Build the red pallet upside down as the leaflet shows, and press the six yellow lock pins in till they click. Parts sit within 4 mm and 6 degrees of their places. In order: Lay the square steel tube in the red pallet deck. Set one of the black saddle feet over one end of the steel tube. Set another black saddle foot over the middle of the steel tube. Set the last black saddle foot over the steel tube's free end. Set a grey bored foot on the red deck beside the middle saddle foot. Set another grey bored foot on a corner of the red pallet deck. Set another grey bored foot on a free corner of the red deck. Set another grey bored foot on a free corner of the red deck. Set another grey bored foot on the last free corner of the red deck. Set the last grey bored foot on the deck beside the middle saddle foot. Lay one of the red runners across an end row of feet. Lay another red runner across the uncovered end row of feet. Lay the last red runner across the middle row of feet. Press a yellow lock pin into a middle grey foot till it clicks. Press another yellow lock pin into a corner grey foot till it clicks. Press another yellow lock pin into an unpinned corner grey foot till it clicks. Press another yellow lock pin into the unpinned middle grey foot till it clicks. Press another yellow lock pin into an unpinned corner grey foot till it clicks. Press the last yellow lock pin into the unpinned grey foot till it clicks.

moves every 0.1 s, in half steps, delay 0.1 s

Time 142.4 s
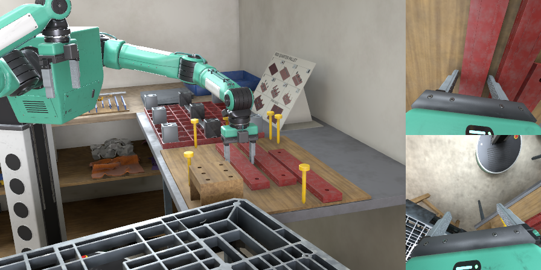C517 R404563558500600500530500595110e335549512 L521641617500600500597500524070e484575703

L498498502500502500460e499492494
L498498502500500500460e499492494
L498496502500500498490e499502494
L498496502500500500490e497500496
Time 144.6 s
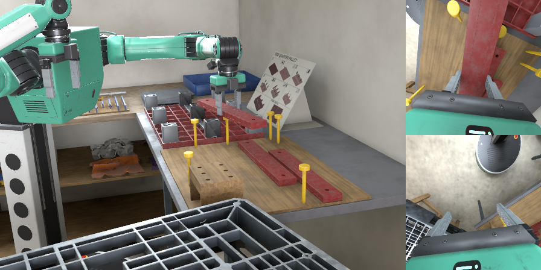C517 R404563558499600500530500595110e335549512 L513604650500600500589500545056e489558741

L473498608500476500500
L473498610500476500500
L471498610500476502500
L473498610500476502500
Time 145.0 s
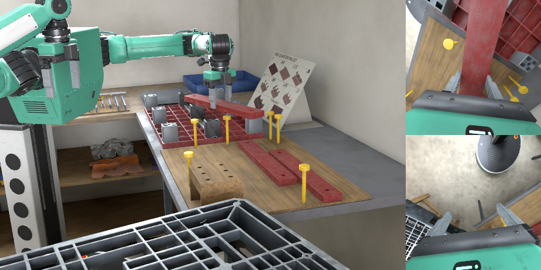C517 R404563558500600500530500595110e335549512 L507604674500600500579500561056e483558764

L473500608500478502500
L473500610502476502500e451496597
L473498610502476500500
L473498608500476500500
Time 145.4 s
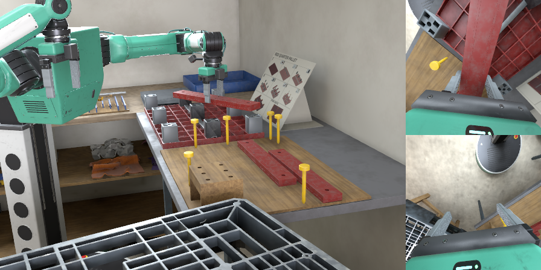C517 R404563559499600500530500595110e335549512 L502604697500600500567500574056e472558786

L473500608500476502500
L473498606500476502500
L473496606500476500500
L473496606500476500500
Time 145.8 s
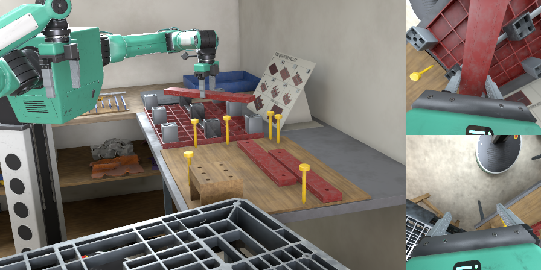C517 R404563559499600500530500595110e335549512 L497604720500600500553500585056e456558805

L473496606502476500500
L473496606502478500500
L475496605500478500500
L474496604500476500500
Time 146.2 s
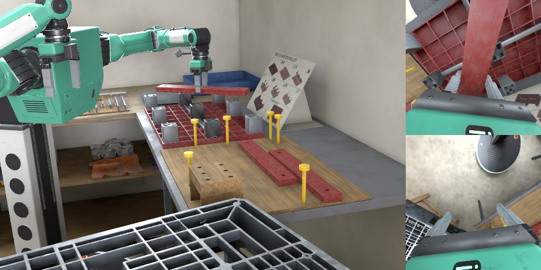C517 R404563559499600500530500595110e335549512 L491604744500600500537500593056e435557819

L473498606500476502500
L473498606500476502500
L472496604502476500500
L472496604502478500500e412496522
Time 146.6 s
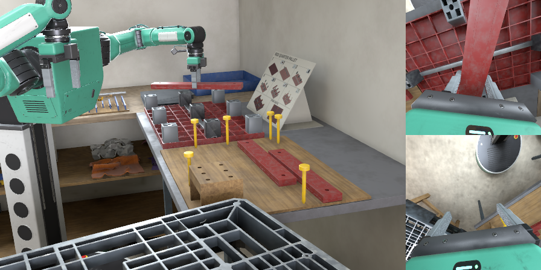C517 R404563559499600500530500595110e335549512 L486604767500600500519500598056e414555827

L472496604500478500500e416500518
L474498604500476500500e421502513
L474500604500476500500
L472502604502476500500
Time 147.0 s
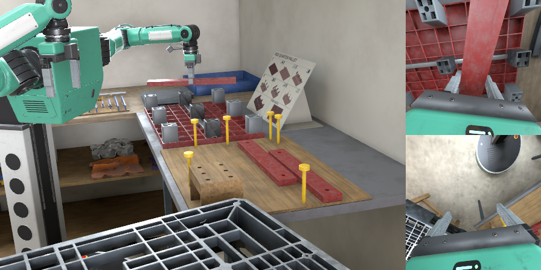C517 R404563559499600500530500595110e335549512 L480605790500600499502501600056e395555830

L472504604502476500500
L472508604500476500500
L474514600500478500500e451498498
L477526593502482500500e461502498
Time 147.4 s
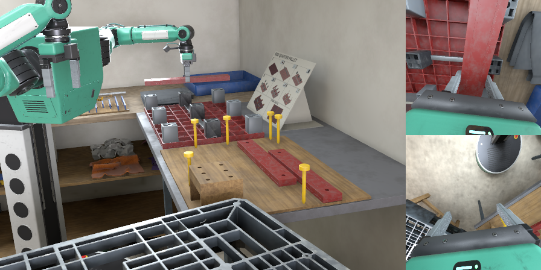C517 R404563559499600500530500595110e335549512 L475607813500600499484501599056e383554830

L479534581502488500500e475502498
L486538553e484496499
L491538522500498500500e498502500
L496524503
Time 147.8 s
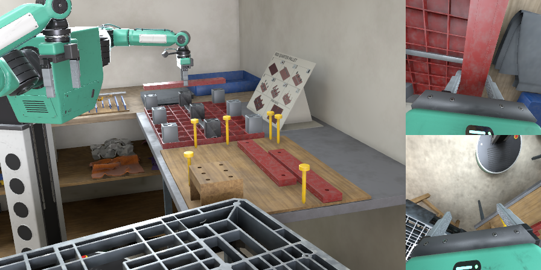C517 R404563559499600500530500595110e335548512 L472616826499600499478501598056e379554830

L500512498
L496506499
L498502498
hold
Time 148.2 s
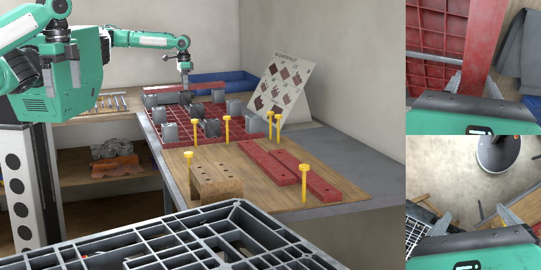C517 R404563559499600500530500595110e335548512 L472619826500600499478500598056e379554830

hold
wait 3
L497496496
L497496494
hold
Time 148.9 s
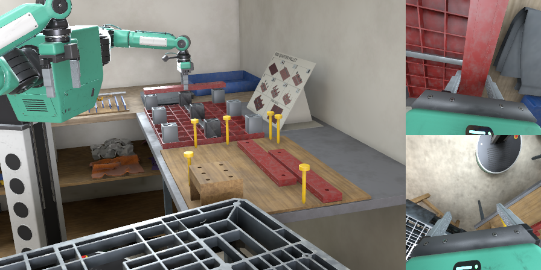C517 R404563559499600500530500595110e335548512 L472619825500600499478500598056e379554830

hold
hold
L499498504494500499500
L501498508486500498500
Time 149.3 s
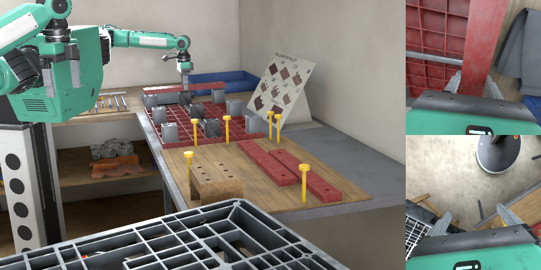C517 R404563559499600500530500595110e335548512 L472619825500600498478502598056e379554830

L503498508481500497500
L503500504484500499500
L498506500490500500500
L496510499
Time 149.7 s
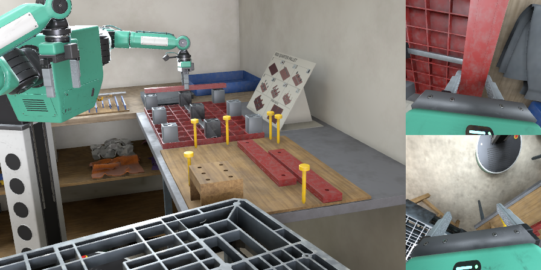C517 R404563559499600500530500595110e335548512 L473620826500599486478514597056e379555830

L491504497
L485500496
L489500496500498498500
L495502497501498496500
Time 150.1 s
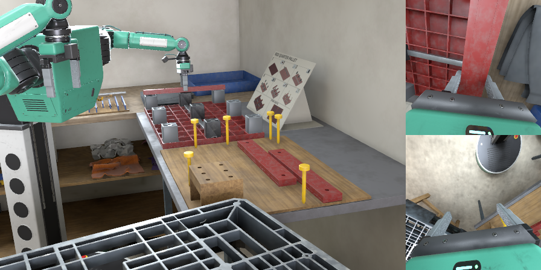C517 R404563559499600500530500595110e335548512 L471622826501599486478514596056e378555829

L499502492
L502500489502500500500
L503500491511502502500
L499502496519500503500
